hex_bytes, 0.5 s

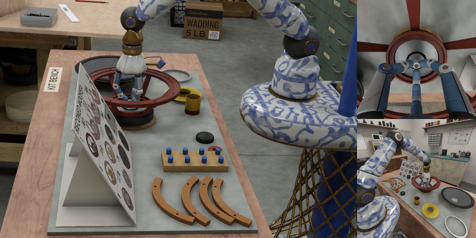R -98 711 1614, 1 100 0, -43 1 -90, 17, tips 0 -16 146, 15 9 146, -14 8 146. Base. Camera 796, 3 43 90, 100 -7 0

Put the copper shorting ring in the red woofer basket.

B7D89A4D77F67FF706A6180075580A88784B80976B85480A800800800
